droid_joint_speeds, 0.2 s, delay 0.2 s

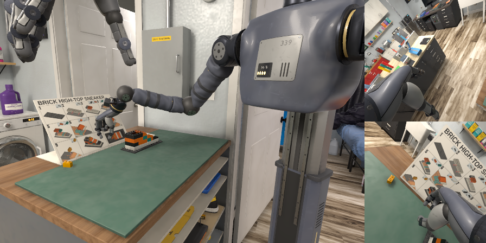R joints -4 45 20 97 21 -76 41, 447 -594 103, -1 0 -100, 64 -77 -1, 17, tips 15 24 123, 16 69 124, 6 43 73, -10 40 65, -21 39 58. L joints 88 21 -65 91 54 -98 60, 606 53 398, 0 0 -100, -100 0 0, 96, tips 15 12 123, 21 -106 124, 4 -106 125, -13 -107 122, -28 -104 102. Torso joints 828. Base. Camera 651 352 371, -54 -82 -21, -84 54 2

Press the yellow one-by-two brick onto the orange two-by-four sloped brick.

[0.88, -0.22, -0.61, -0.88, -0.11, 0.37, -0.31, 0.75, 0.000, 0.000, 0.000, 0.000, 0.000, 0.000, 0.000, 0.000, 0.000, 0.000, 0.000, 0.000, 0.000, 0.000, 0.000, 0.00, 0.00, 0.00, 0.00, 0.00, 0.00, 0.00, 0.00, 0.000, 0.000, 0.000, 0.000, 0.000, 0.000, 0.000, 0.000, 0.000, 0.000, 0.000, 0.000, 0.000, 0.000, 0.000, 0.000, 0.000, 0.000, 0.00]
